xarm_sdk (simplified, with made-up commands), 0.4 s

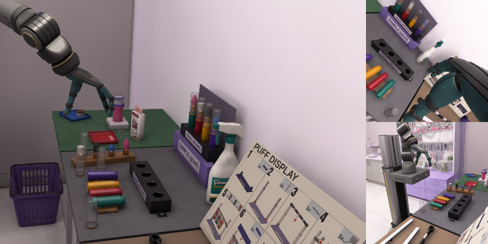R 420 -269 290, 0 0 -100, 100 0 0, 81, tips 13 -10 103, 18 89 104, 3 90 105. Base. Camera 235 -1282 623, 37 87 -32, 93 -37 9
arm.set_servo_cartesian([419.8, -269.1, 290.0, 180.0, 0.1, 90.0])
arm.set_gripper_position(850)
arm.move_thumb(12.6, -10.3, 103.3)
arm.move_index(17.8, 89.0, 104.3)
arm.move_middle(3.4, 89.6, 105.3)
base.move(0.0, 0.0, 0.0)

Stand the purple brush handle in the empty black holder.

arm.set_servo_cartesian([420.0, -269.3, 289.9, 180.0, 0.0, 90.0])
base.move(20.7, 40.4, -1.7)
